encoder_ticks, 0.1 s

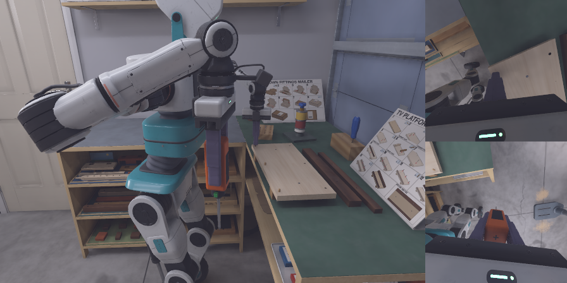R joints 101 92 -74 122 -75 113 34, 297 -422 282, 0 0 -100, -1 -100 0, 42. L joints 69 78 -86 134 75 -81 -32, 309 301 75, 1 0 -100, 100 3 1, 0. Torso joints 388. Base. Camera 412 -894 542, -24 90 -36, 97 25 -2
3202,3095,1202,3435,1189,3335,2429,42,2835,2936,1069,3571,2901,1131,1687,0,388,0,0,2048

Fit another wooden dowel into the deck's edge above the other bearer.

3205,3091,1205,3433,1193,3341,2434,32,2830,2939,1065,3568,2900,1134,1683,0,387,0,0,2048
